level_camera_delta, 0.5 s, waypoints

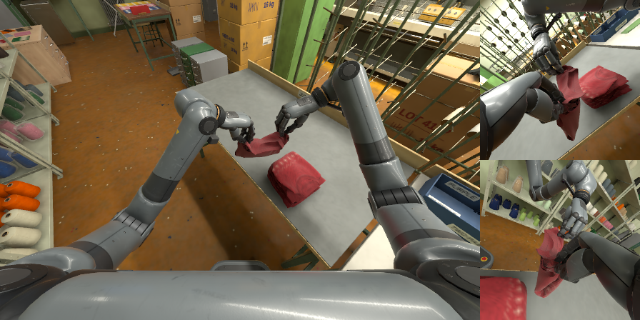R 163 401 428, -21 98 -2, -97 -21 -10, 0, tips 17 44 121, 24 58 125, 6 56 125, -13 50 121. L 16 405 389, 18 98 8, -86 20 -47, 0, tips 14 -46 120, 25 -59 125, 6 -58 125, -13 -51 121. Base. Head 0 53. Camera 661, 0 80 60, 100 0 0

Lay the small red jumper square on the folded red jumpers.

R612541544500467500500t506531482i498477489m500487494r500500500 L631542504501465501500t507472484i498522489m500513494r500500500 B500500500
